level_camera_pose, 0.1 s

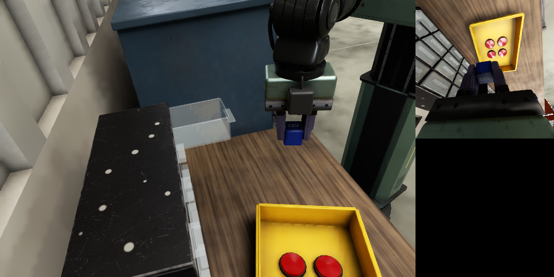R 113 279 369, 0 100 0, 99 0 -14, 29. Camera 608, -7 61 79, 99 11 0
R528570342500600500599500486029

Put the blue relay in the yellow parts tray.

R528570342500600500599500485019
